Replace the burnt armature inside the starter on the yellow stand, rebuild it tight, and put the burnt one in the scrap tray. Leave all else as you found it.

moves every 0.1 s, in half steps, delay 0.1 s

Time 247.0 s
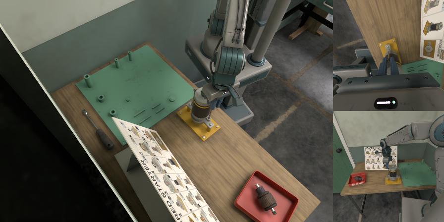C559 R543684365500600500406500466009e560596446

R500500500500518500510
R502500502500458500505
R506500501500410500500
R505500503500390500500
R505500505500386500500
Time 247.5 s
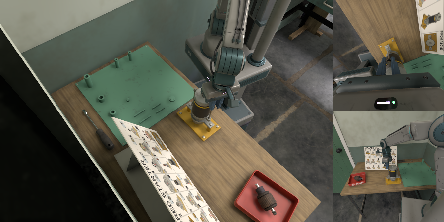C559 R544685365500600500408500461014e560596446

R503500506500386500500
R503498506500400500486
R500500500500482500500
R497500496500568500500
R497500494500608500500
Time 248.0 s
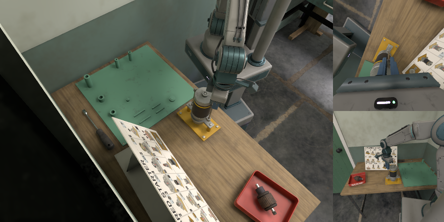C559 R545685366500600500462500408009e559596447

R495500495500616500500
R493500497500614500500
R494500499498606500500
R496500499498566500500
R500500500500522500500
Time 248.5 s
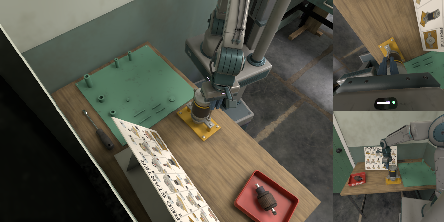C559 R543685364500600500401500485009e560596446

hold
R500500500500500500500
R502500500500492500510
R504500501500452500505
R505500503500410500500
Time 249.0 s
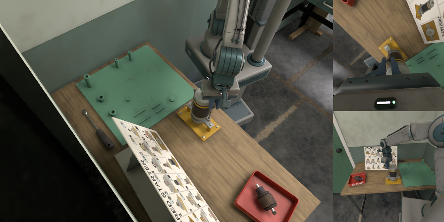C559 R543685364500600500400500493019e561596446

R505498503500390500500
R505498503500386500500
R503500506500386500500
R503500506500400500486
R500500502500482500500
